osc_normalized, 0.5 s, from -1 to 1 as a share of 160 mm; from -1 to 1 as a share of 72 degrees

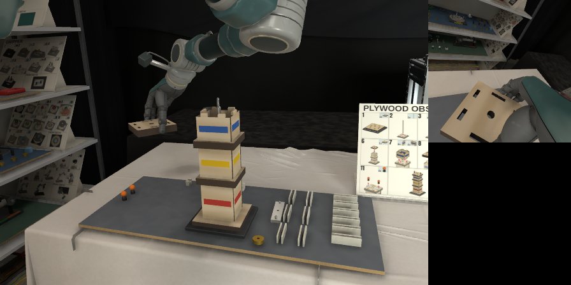R 563 19 280, -13 20 -97, 65 75 7, 96, tips 23 -17 121, 21 97 125, 3 96 124, -14 95 122, -28 111 97. Base. Camera -260 -446 498, 90 33 -29, 33 -94 -5

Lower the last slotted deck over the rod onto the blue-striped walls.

[0.110, -0.389, 0.528, 0.005, 0.001, 0.269, -0.74, 0.000, 0.000, 0.000, 0.000, 0.000, 0.000, 0.000, 0.000, 0.000, 0.000, 0.000, 0.000, 0.000, 0.000, 0.000, 0.000, 0.000, 0.000]
